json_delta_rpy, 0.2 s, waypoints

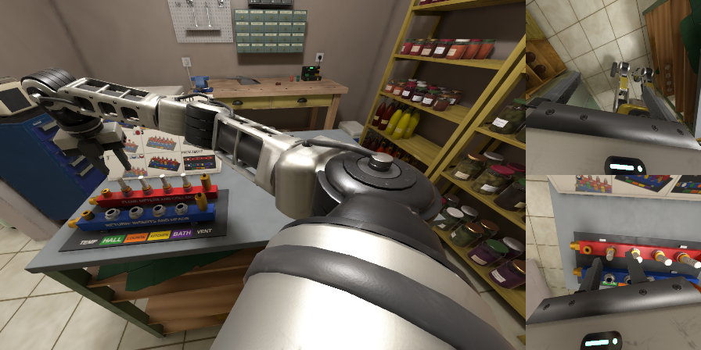R 620 -230 145, 14 -11 -98, -62 -79 0, 42. L 306 265 318, 0 0 -100, 0 -100 0, 110. Base. Head -62 38. Camera 81 -75 427, 37 -69 -62, -88 -47 0

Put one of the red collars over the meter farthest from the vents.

{"right": {"position": {"x": -35.6, "y": -22.4, "z": 7.0}, "rotation": {"roll": 0.0, "pitch": 0.0, "yaw": -1.0}}, "left": {"position": {"x": -0.1, "y": -0.7, "z": 0.1}}}
